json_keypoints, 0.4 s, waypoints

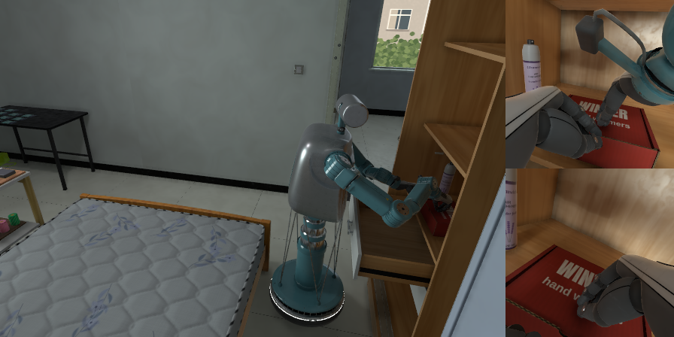R 597 -19 243, 3 36 -93, 100 2 4, 0, tips 15 44 124, 22 54 125, 4 50 125. L 509 -20 269, 53 -55 -64, -79 -59 -15, 0, tips 15 -43 124, 21 -54 125, 4 -50 125. Base. Camera -20 -1565 1118, -19 88 -44, 98 22 1
{"right": {"points": [593.4, -62.8, 355.0, 587.3, -19.6, 242.7, 607.2, -19.2, 243.6], "thumb": [15.0, 43.5, 123.9], "index": [21.6, 53.7, 125.1], "middle": [4.2, 49.7, 124.5]}, "left": {"points": [445.6, 46.0, 346.4, 501.5, -25.9, 267.6, 517.3, -14.1, 270.6], "thumb": [15.0, -43.2, 124.1], "index": [20.7, -53.8, 125.0], "middle": [4.1, -49.8, 124.8]}, "base": [0.0, 0.0, 0.000]}

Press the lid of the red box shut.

{"right": {"points": [593.8, -62.9, 352.3, 586.8, -19.8, 240.0, 606.8, -19.5, 240.7], "thumb": [15.8, 46.3, 123.2], "index": [20.7, 50.4, 123.9], "middle": [4.2, 49.2, 124.7]}, "left": {"points": [446.9, 46.2, 346.9, 501.7, -25.9, 267.6, 517.6, -14.0, 270.3], "thumb": [15.2, -46.5, 123.1], "index": [20.9, -50.7, 124.1], "middle": [4.2, -48.3, 124.8]}, "base": [0.1, 0.2, 0.000]}
